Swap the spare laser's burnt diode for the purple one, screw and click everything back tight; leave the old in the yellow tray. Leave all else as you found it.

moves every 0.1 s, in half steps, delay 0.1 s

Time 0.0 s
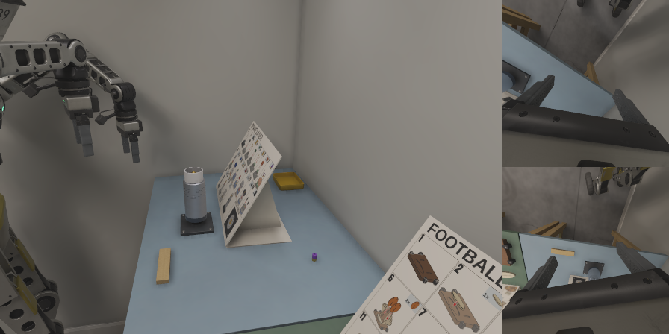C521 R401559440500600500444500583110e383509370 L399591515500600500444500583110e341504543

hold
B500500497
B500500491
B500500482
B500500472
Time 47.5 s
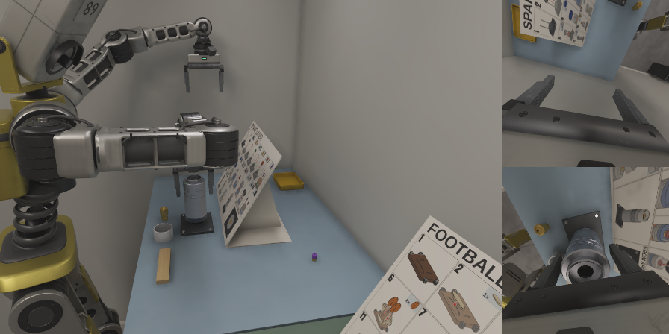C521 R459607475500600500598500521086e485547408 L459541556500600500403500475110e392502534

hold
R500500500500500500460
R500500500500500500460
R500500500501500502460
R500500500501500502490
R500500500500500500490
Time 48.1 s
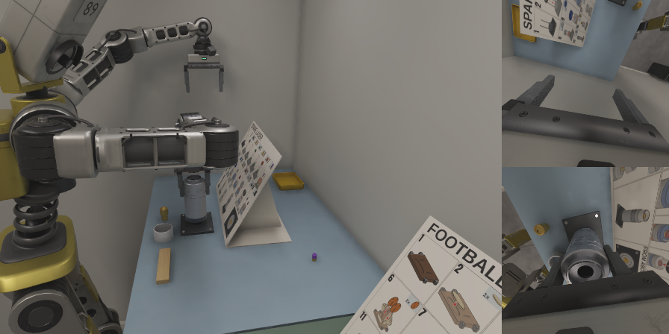C521 R459607475500600500598500521066e485547407 L459541556500600500403500475110e392502534

R498500501500500500490
hold
R500500500
hold
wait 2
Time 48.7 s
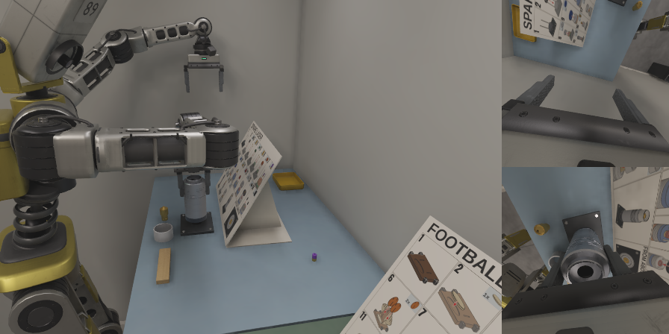C521 R459607475500600500598500521066e485547408 L459541556500600500403500475110e392502534

R500484500
R500466500
R500440500
R500420500
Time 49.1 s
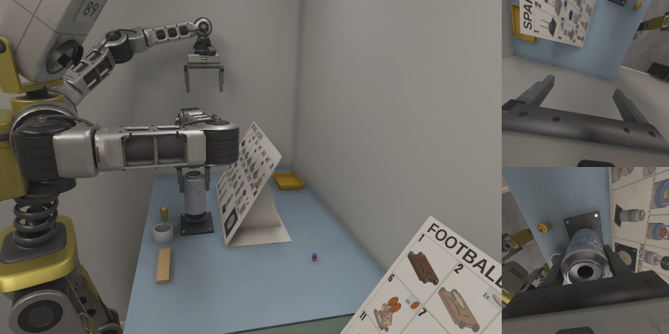C521 R459600475500600500598500521066e485544407 L459541556500600499403500475110e392502534

R500410500
R500410500
R500410500500506500500
R502416495500514500500
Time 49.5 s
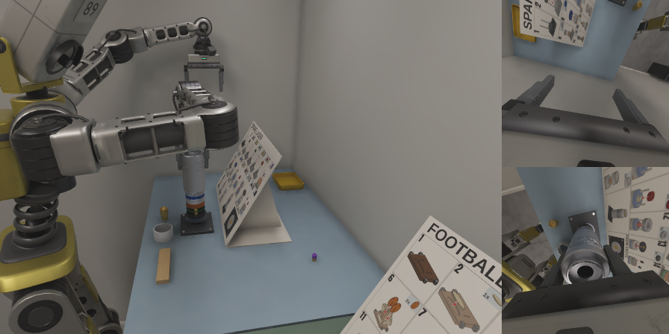C521 R459583475500600500598500521066e485536407 L459541556500600500403500475110e392502534

R506438477500526500500
R513466457500538500500
R522498434500550500500
R525524419498558501500
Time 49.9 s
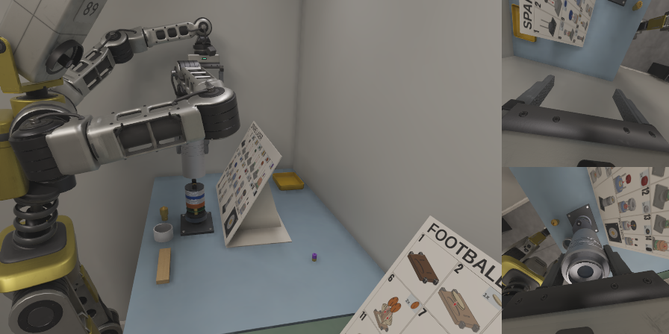C521 R462572466500600501600500492066e486530399 L459541556500600499403500475110e392502534

R523544423498558501500
R520558435500558500500
R516576449500560500500e504526439
R512592458498566501500e503536449
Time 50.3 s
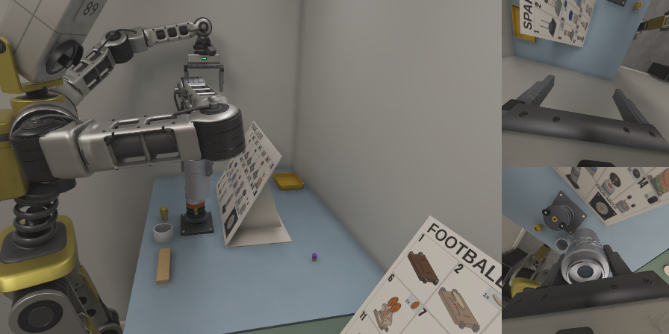C521 R466582453500600501589500454066e488534386 L459541556500600499403500475110e392502534

R509606470498572501500e502552470
R506614481500574500500e500554482
R502604487500564500500
R501584493500548500500
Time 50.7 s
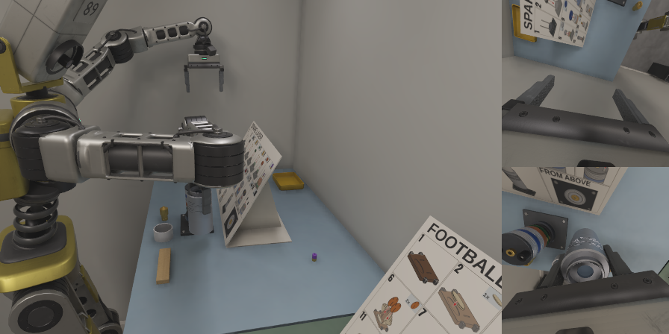C521 R468606447500600500554500416066e488544378 L459541556500600500403500475110e392502534

R500554500500528500500
R498530501
R500512500
hold
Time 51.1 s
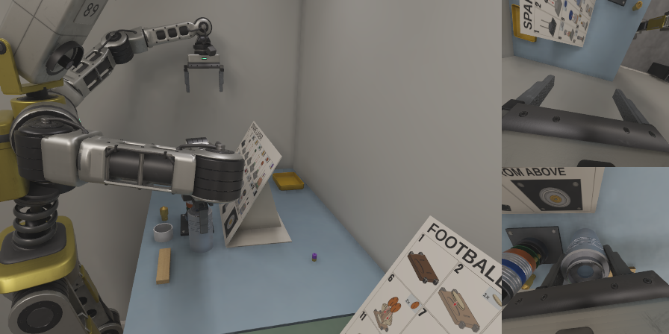C521 R468617446500600500538500407066e488551378 L458541556500600500403500475110e392502533

hold
R500504500500498500513
hold
hold
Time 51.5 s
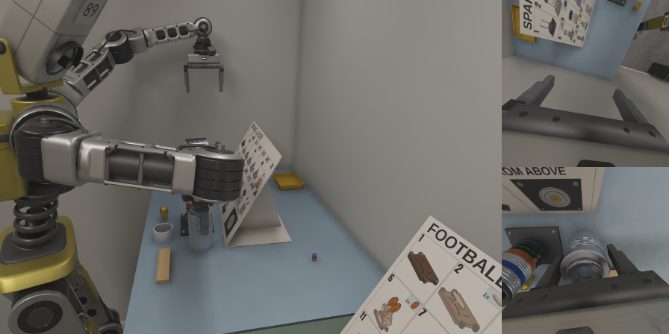C521 R468617446500600500538500408079e488551378 L459541556500600500403500475110e392502533

hold
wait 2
R500476500
R500452500500502500500
R501426502500506500500
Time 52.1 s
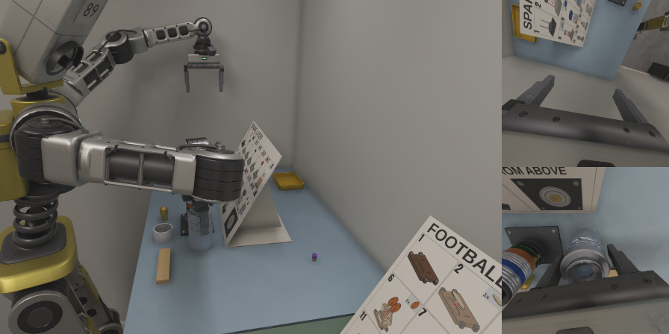C521 R468614446500600500538500408079e488549377 L459541556500600500403500475110e392502533

R500412504500514500500
R495418516500534500500
R489434535500556500500
R483450561500574500500e500464565
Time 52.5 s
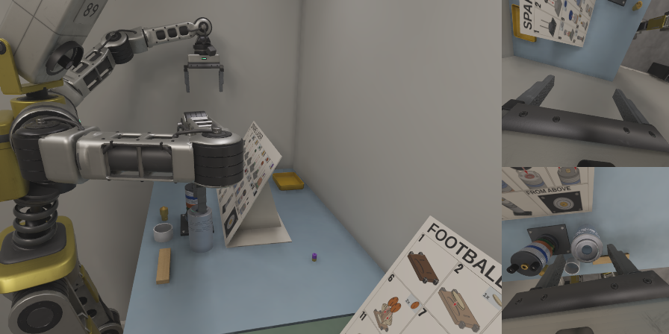C521 R467596449500600501520501402079e489541381 L459541556500600500403500475110e392502533

R478462582498584501460
R473476595498590501460
R473488598500590500460
R474500588502582499483
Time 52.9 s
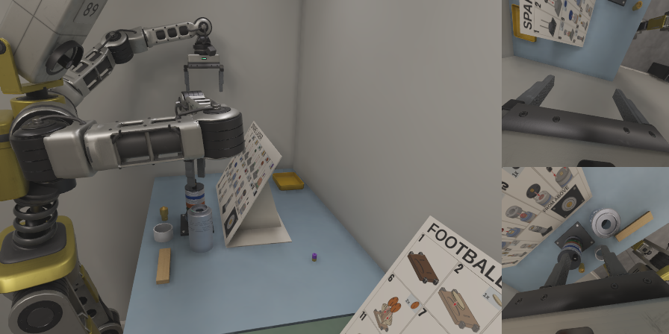C521 R462589467500600499458499409039e486536402 L459541556500600500403500475110e392502534

R479510572502570499500
R489520544502548499500
R496524518500526500500
R499516503501510502500
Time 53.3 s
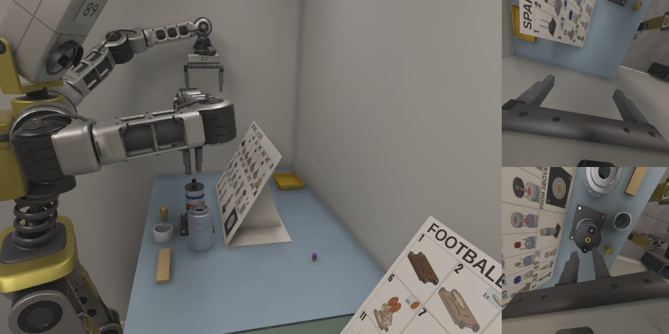C521 R459592480500600500423500437025e483537413 L459541556500600500403500475110e392502534

R500504500
R500500500502500499500
hold
hold
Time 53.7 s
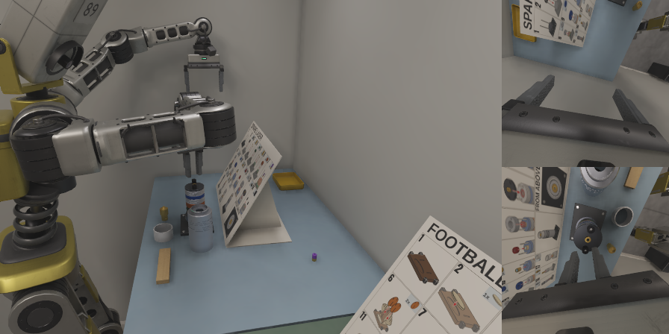C521 R458593480500600500421500439025e483537412 L459541556500600500403500475110e392502534

hold
hold
R500508500500496500500
R501516502500494500500
R500520500
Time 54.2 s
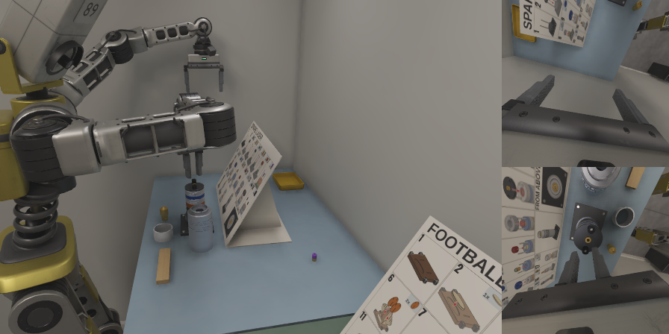C521 R459595480500600500422500437025e483538412 L459541556500600500403500475110e392502534

R500518500500498500500
R500512500
hold
R500500500
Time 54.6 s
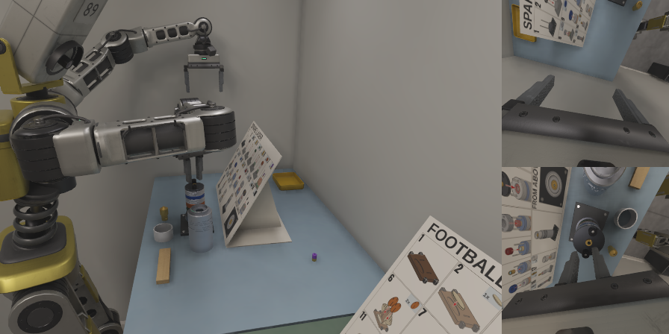C521 R459597480500600500423500436025e483539412 L459541556500600500403500475110e392502534

hold
R500500500500500500475
hold
hold
hold
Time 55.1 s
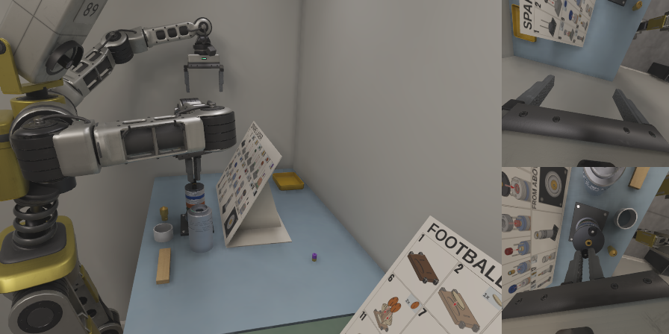C521 R458597480500600500423500436012e483539412 L459541556500600500403500475110e392502534

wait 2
R500500500500450500500
R500500500500402500500
R500500500500384500500
R500500500500382500500
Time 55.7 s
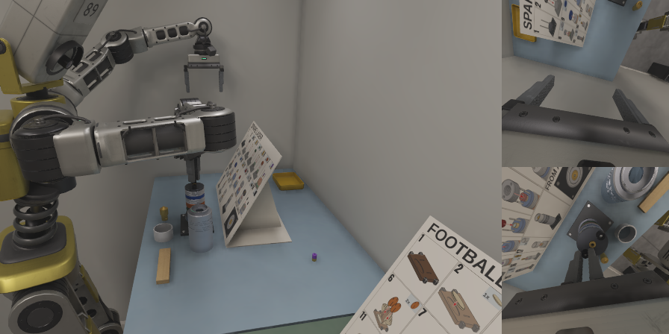C521 R458597480500600500470500404012e484540412 L459541556500600500403500475110e392502534

R500500500500382500500
R500500500500382500500
R500500500500382500500
R502500499500382500500
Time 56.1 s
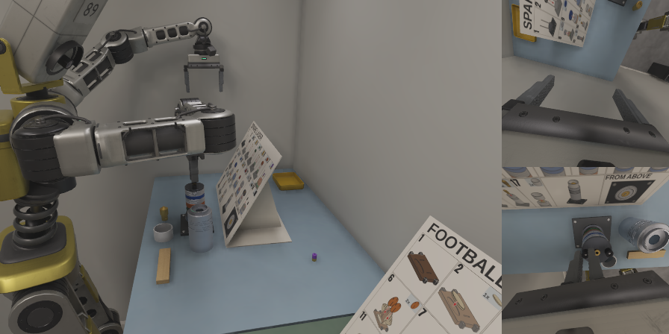C521 R458597480500600500556500417012e483541413 L459541556500600500403500475110e392502534

R502500499500382500500
R502500499500382500500
R502500499500382500500
R502500499500384500500
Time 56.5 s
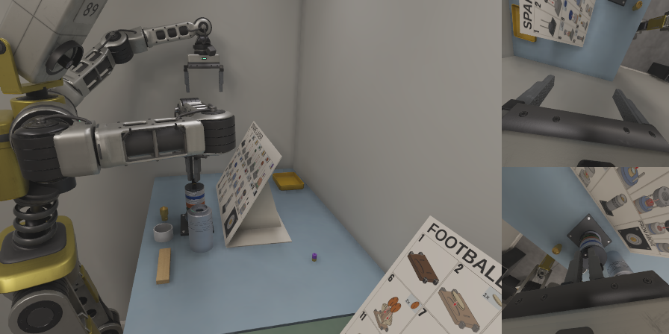C521 R458597481500600500598500480012e483541413 L459541556500600500403500475110e392502534

R502500499500384500500
R502500499500382500500
R502500499500382500500
R504500498500382500500
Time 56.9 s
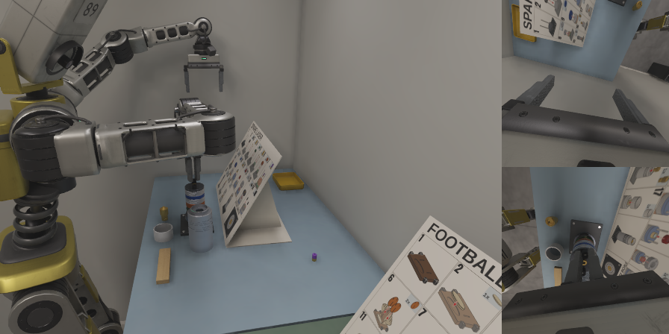C521 R458597480500600500570500571012e483542413 L459541556500600500403500475110e392502534

R504500498500382500500e500494500
R504500498500382500500
R504500498500382500500
R502500499500384500500
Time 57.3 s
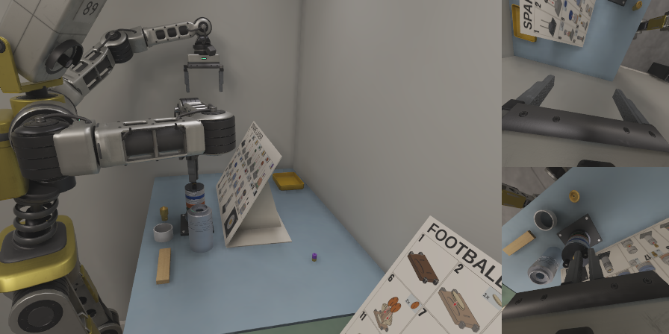C521 R458597480500600500489500599012e483541413 L458541556500600500403500475110e392502534

R503500501502384499500
R503500501502382499500
R503500501500382500500
R503500501500382500500
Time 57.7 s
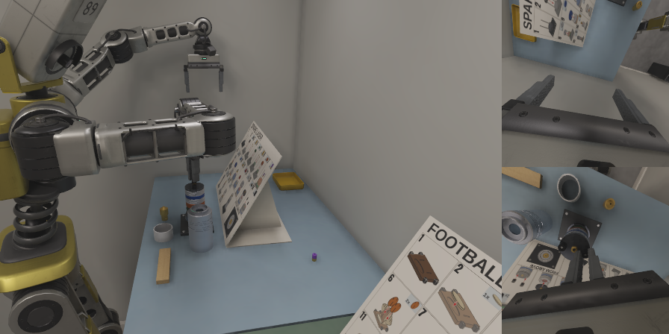C521 R458597480499600500416500555012e484542413 L459541556500600500403500475110e392502534

R503500501500382500500
R503500501502390499500
R503500501502432499500
R503500501500484500510
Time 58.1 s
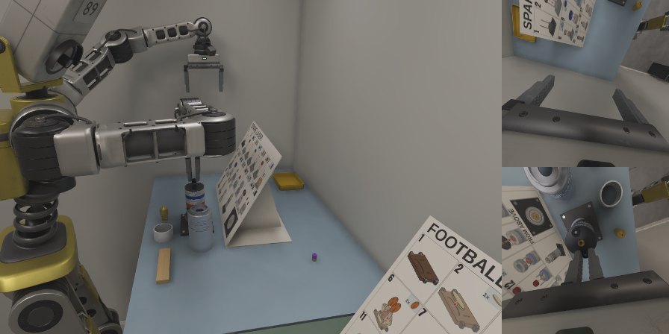C521 R458597480499600500401499484012e484542412 L459541556500600500403500475110e392502534

R503500501499546498500
R500500500500594500500
R497500499500614500500
R497500499500618500500
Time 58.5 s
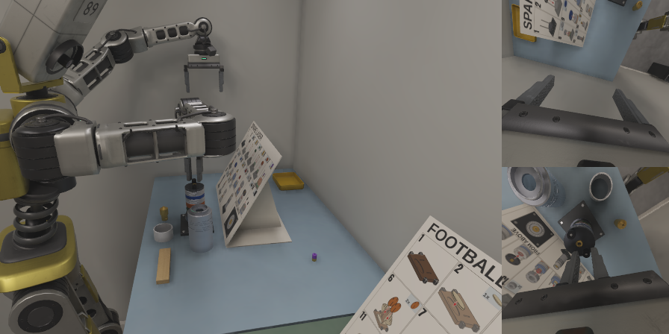C521 R459597480500600500408500540022e484542412 L459541556500600500403500475110e392502534

R498500501500618500500
R501500502500616500500
R500500500500616500500e501492497
R500500500500618500500
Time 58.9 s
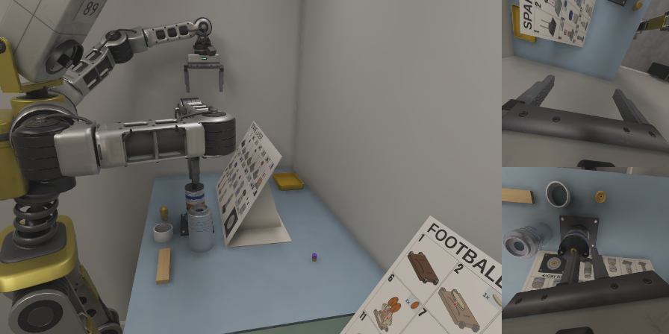C521 R458597480500600500472500596022e484542413 L459541556500600500403500475110e392502534

R500500500500618500500
R500500500500618500500
R500500500500618500500
R500500500500618500500
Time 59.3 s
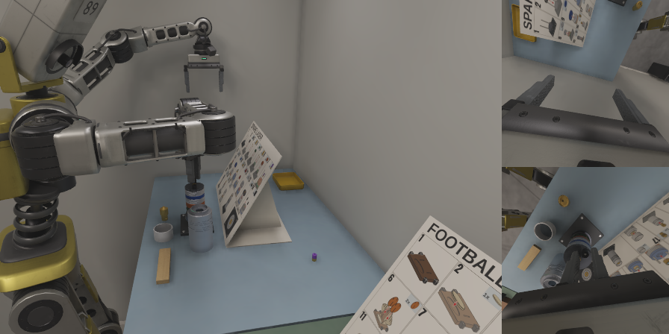C521 R459597480500600500557500582022e483541413 L459541556500600500403500475110e392502534

R500500500500618500500
R500500500500618500500
R500500500500618500500
R500500500500618500500
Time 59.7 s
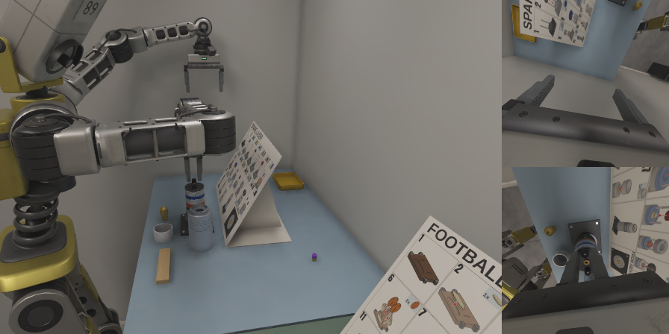C521 R459597480500600500600500507022e484541413 L459541556500600500403500475110e392502534

R500500500500618500500
R500500500500618500500
R500500500500616500500e501490497
R500500500500616500500
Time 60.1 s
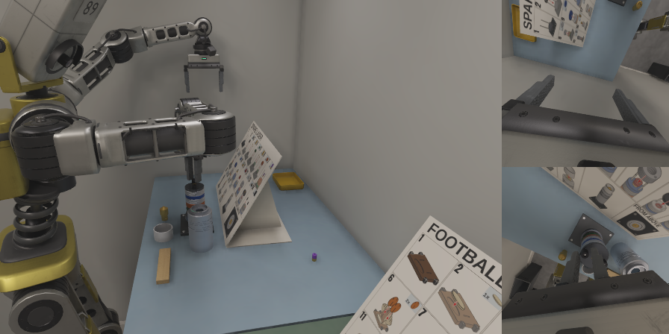C521 R459597480500600500569500427022e484541412 L459541556500600500403500475110e392501534

R500498500500618500500
R500500500498618501500
R500500500498618501500
R500500500500610500500
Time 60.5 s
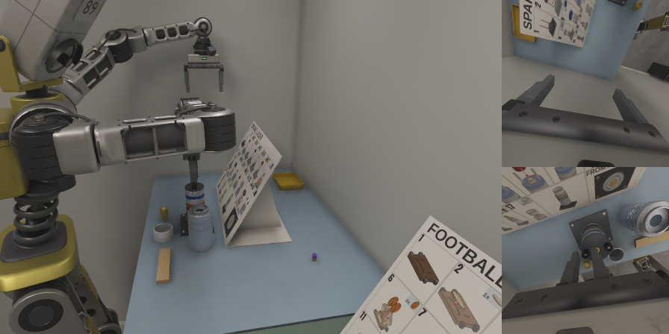C521 R459597480500600500498500400022e484540412 L459541556500600500403500475110e392501534

R500500500500568500500
R500500500500516500478
R500500500500454500500
R500500500500406500500
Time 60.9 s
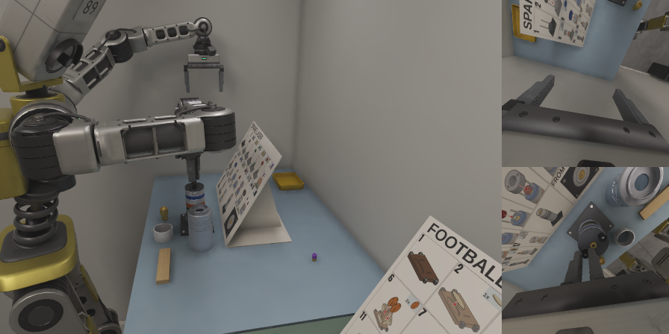C521 R459597480500600500472500404013e484540412 L459541556500600500403500475110e392501534

R500500500500386500500
R500500500500384500500
R500500500500382500500
R499500498500382500500
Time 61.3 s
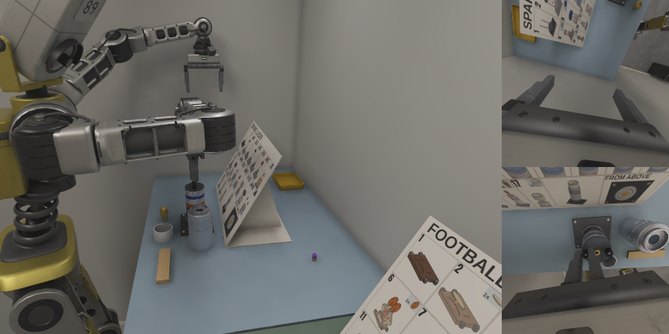C521 R459597481500600500555500417013e483540413 L459541556500600499403500475110e392501534

R499500498500382500500
R501500497500382500500
R501500497500382500500
R501500497500382500500
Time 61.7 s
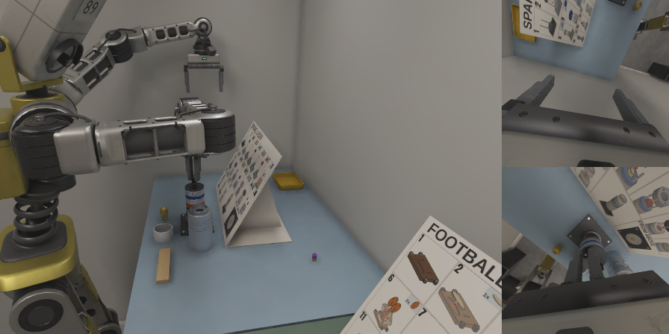C521 R458597481500600500600500491013e483541413 L459541556500600499403500475110e392501534

R501500497500382500500
R503500496500382500500
R504500498500382500500
R504500498500384500500
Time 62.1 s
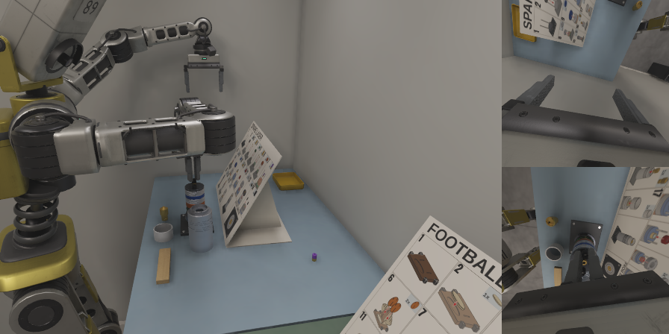C521 R458597481500600500570500571013e483541413 L458541556500600499403500475110e392501534

R504500498500384500500
R504500498499382498500
R504500498499382498500
R504500500500382500500
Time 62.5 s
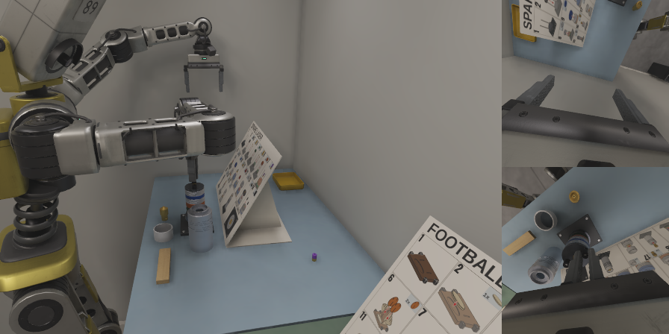C521 R458597480500600500500500600013e483542413 L459541556500600500403500475110e392501534

R504500500500384500500
R504500500502384499500
R504500500502382499500
R503500501502382499500
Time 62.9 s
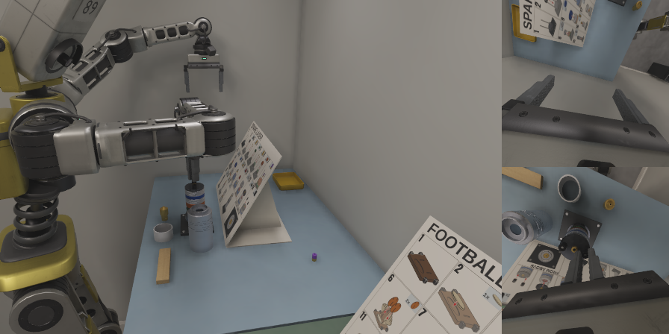C521 R458597480500600500423500564013e484542413 L458541556500600500403500475110e392501534

R503500501500382500500
R503500501500390500500
R503500501500432500500
hold
